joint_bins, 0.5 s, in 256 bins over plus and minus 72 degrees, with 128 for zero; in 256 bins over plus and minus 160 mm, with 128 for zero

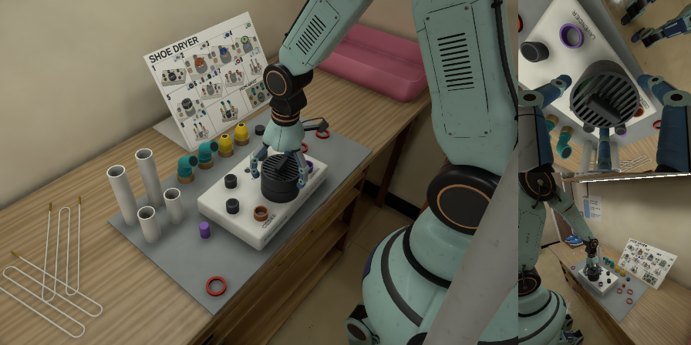R joints 2 16 129 1 29 -114, 362 -12 131, 0 0 -100, -37 93 0, 107, tips 0 -61 147, 53 31 147, -53 30 147. Torso joints 306. Base. Camera 2 531 756, 44 -56 -70, -78 -62 1

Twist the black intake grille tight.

128 128 128 128 128 128 151 128 139 128 120 124 128 137 124 128 128 128 128 128
